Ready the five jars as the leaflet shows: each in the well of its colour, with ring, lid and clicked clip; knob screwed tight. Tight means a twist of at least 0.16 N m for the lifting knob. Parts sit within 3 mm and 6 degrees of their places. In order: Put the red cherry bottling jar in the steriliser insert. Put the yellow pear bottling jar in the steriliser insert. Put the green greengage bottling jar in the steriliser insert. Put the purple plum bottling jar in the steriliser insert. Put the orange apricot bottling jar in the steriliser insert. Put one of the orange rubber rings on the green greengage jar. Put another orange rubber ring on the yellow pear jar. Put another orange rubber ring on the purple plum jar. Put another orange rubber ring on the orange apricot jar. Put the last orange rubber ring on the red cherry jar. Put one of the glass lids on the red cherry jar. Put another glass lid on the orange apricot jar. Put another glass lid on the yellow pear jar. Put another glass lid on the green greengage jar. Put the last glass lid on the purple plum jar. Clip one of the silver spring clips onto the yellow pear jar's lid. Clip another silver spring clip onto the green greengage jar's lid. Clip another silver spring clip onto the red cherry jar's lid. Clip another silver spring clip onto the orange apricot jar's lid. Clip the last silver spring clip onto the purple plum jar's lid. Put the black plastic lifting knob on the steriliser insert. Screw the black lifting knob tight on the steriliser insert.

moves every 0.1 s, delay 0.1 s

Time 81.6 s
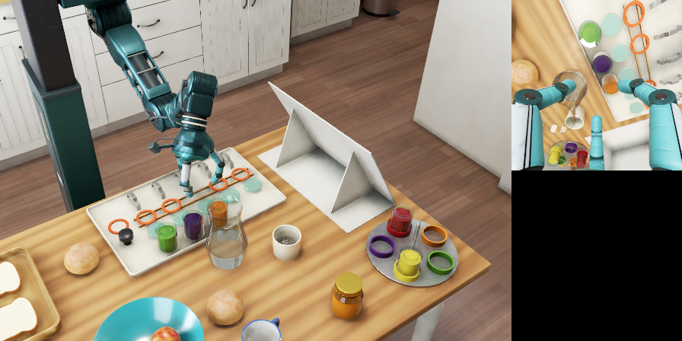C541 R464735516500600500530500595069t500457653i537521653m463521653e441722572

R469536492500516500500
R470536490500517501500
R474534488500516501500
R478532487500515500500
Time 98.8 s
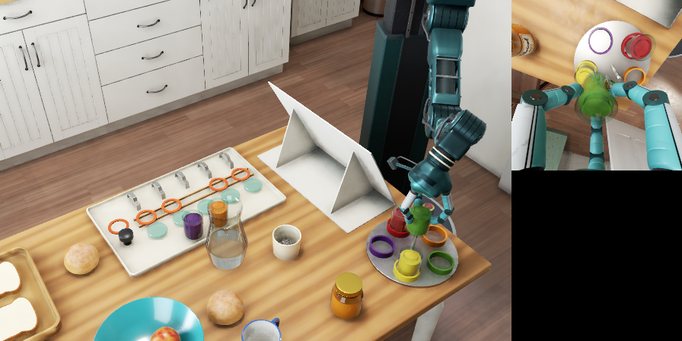C541 R603743493499600500587500549049t500467652i528516651m472516651e625719557

R539536495499496499500i468477480m533477479
R534539498500496500500i468477480m533477479
R524538501500497500500i468477480m533477479
R512532501500498500500i468477480m533477479
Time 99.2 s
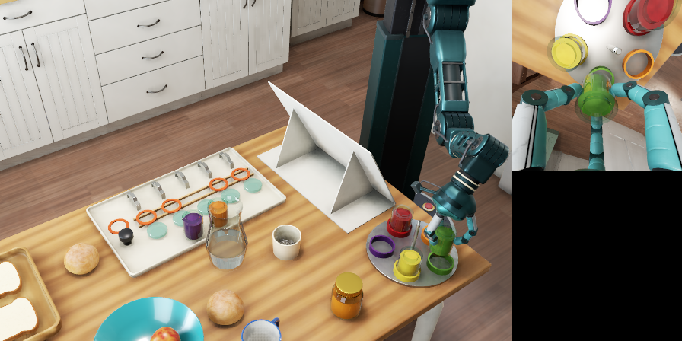C541 R618759491500600500584500554049t500467652i528516651m472516651e634727561

R503520501i468477480m533477479
Ri468477480m533477479
R500501501i468477480m533477479
Ri468477480m532477479
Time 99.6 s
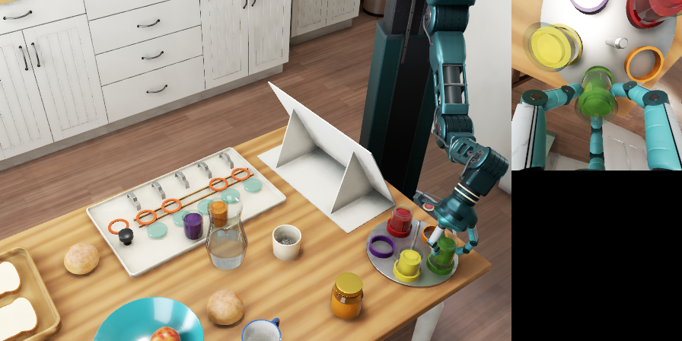C541 R620766492500600500584500555049t500467652i528516651m472516651e636731564

R500499500i468477480m532477479
R500502500i468477480m532477479
R502510501i468477480m532477479
R502515502i468477480m532477479
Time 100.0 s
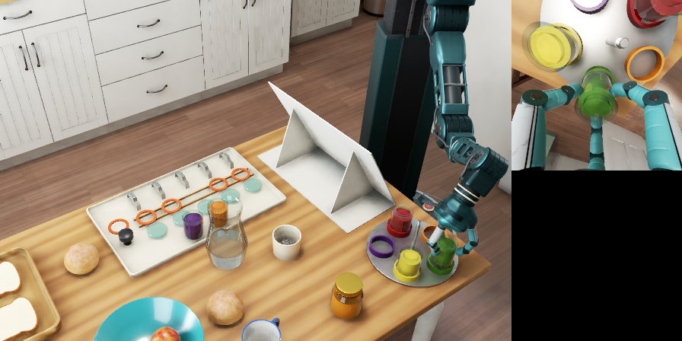C541 R620767492500600500584500555049t500467652i528516651m472516651e636732564

R502514501i468477480m532477479
R501510501i468477480m532477479
R500504501i468477480m532477479
Ri468477480m532476479
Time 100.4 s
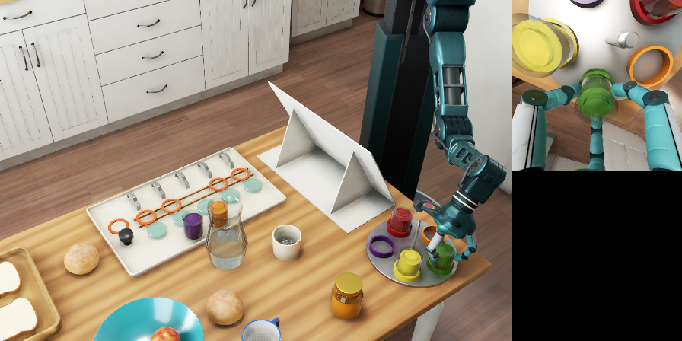C541 R621773492500600500584501555049t500467652i528516651m472516651e636734565

Ri468477480m532476479
Ri468477480m532476479
Rt500515495i483487493m518487492
R500500500t500499500i499500500m501500500
R500499500i501500500m499500500
Rt500499500i501501500m499501500
R500492500t500499500i501501500m499501500
R500481500t500498500i502501500m499501500
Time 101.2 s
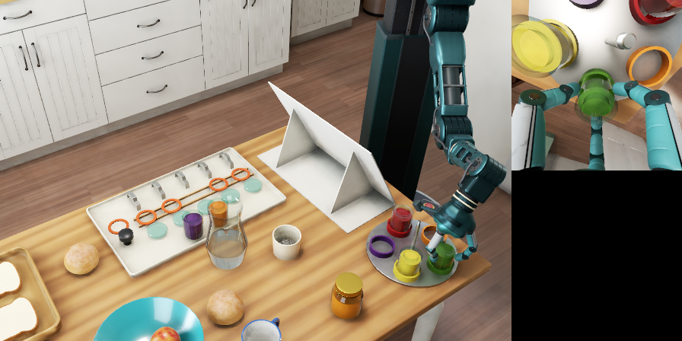C541 R621772492500600500584500555054t500465652i530518652m470517652e636734565

R498467499500502500500t500492500i507504500m493504500
R495457498500505500500t500493500
R490450495500510500500
R484449492500514500500
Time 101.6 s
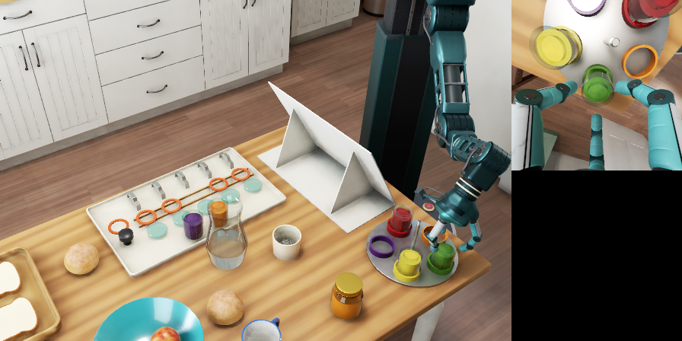C541 R620760492500600499585501552066t500458652i535520652m465520652e636729562

R482450491501517500500
R481452492501518500500
R484458493500515500500
R488468495500511500500
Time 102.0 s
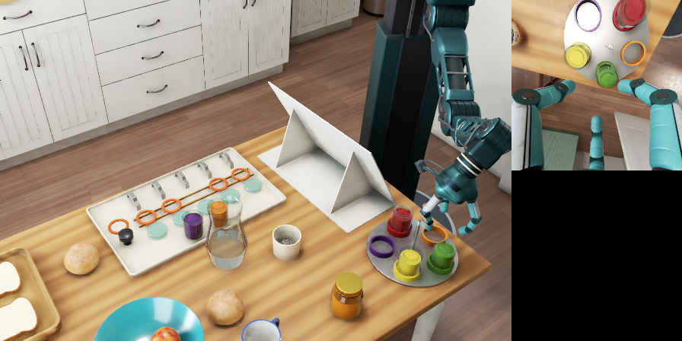C541 R613739488500600500595500531070t500457652i537522652m463522652e633711553

R493480497500507500500
R497492498
R499499499500501500500
hold
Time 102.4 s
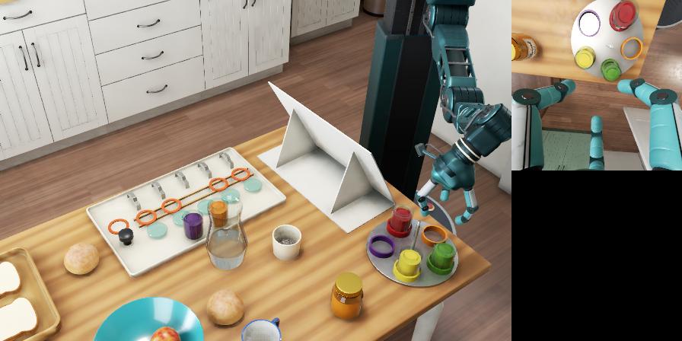C541 R609729487500600500598500520070t500457652i537522652m463522652e631700550

hold
B501500498
B505500491
B511500481
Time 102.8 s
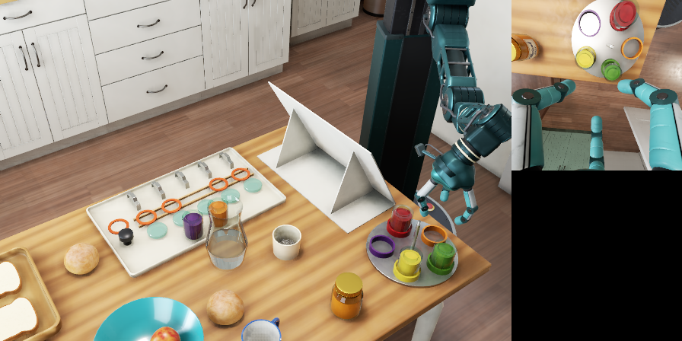C541 R609729487500600500598500519070t500457652i537522652m463522652e631700549

R499501499 B517500470
B523499461
B528499453
B533499446
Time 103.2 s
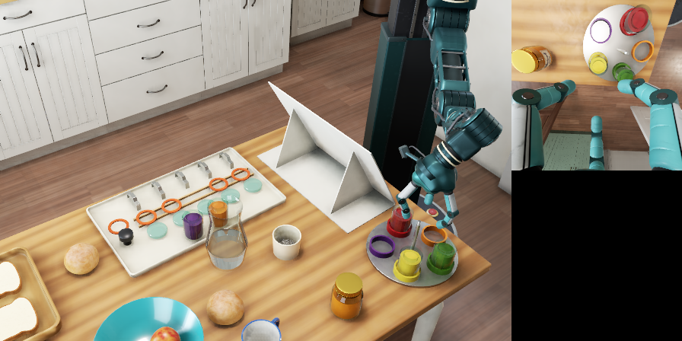C541 R595729483500600500599500511070t500457652i537522652m463522652e622700544

R499500500 B537498438
B540498430
B543497426
B545497422
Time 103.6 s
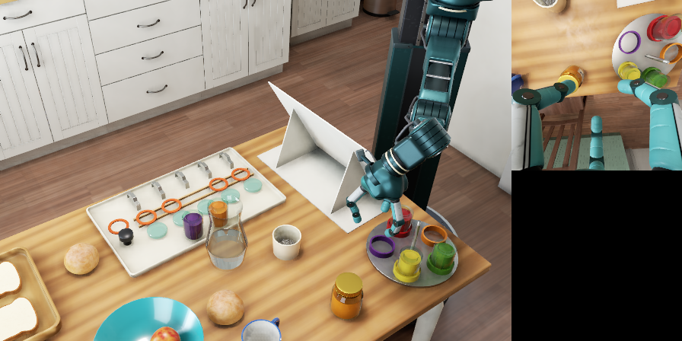C541 R566729478500600500600500493070t500457652i537522652m463522652e603700532

B546497419
R499500500 B547496419
B547496418
B546496421
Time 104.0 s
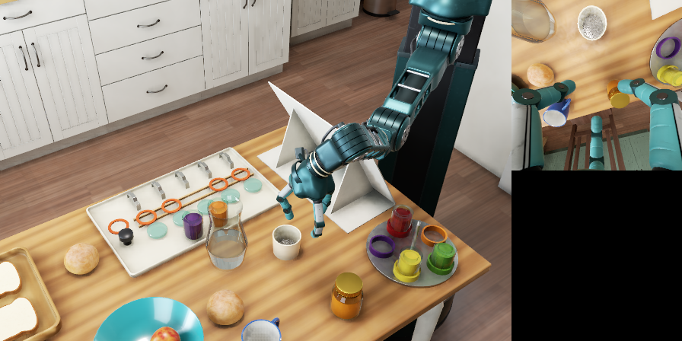C541 R526729479500600500595500469070t500457652i537522652m463522652e575700524

B544497425
B541497429
B538497433
B535497440
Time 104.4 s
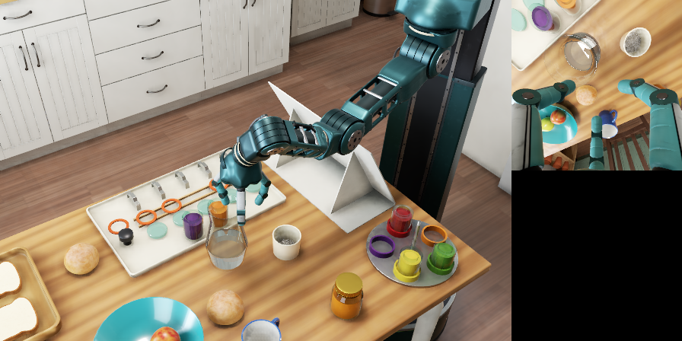C541 R493729488500600500587500451070t500457652i537522652m463522652e548700522

B531498449
R501499500 B525498458
R502499499 B520499466
B514499475
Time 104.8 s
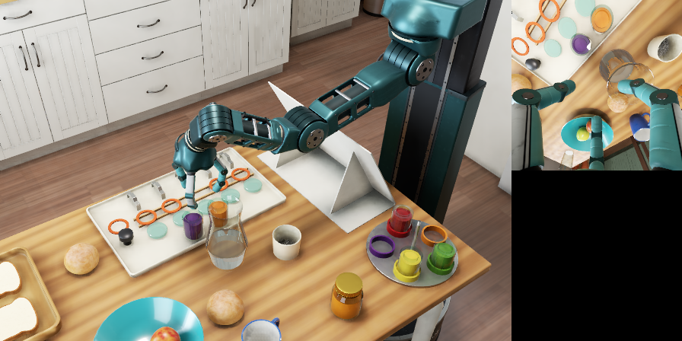C541 R465730502500600500576500435070t500457652i537522652m463522652e528700524

B508499485
R501499499
hold
hold
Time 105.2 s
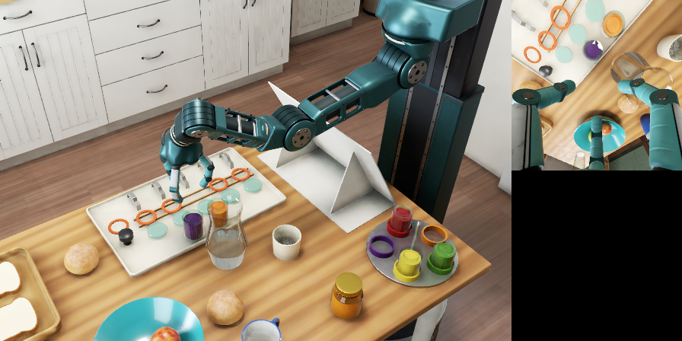C541 R458730505500600500573500432070t500457652i537522652m463522652e522700525

hold
hold
hold
hold
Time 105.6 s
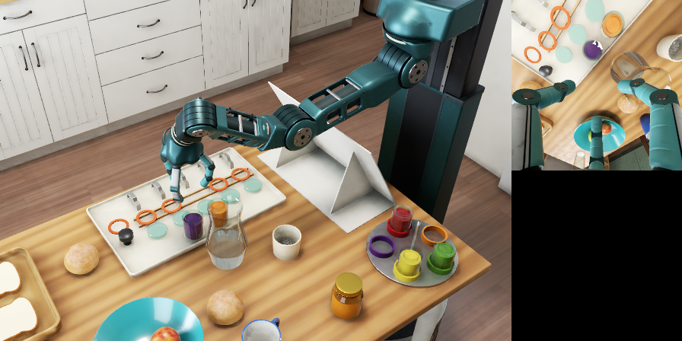C541 R459729506500600500573500432070t500457652i537522652m463522652e522700525

hold
hold
hold
R499507506500502500500 B500500500
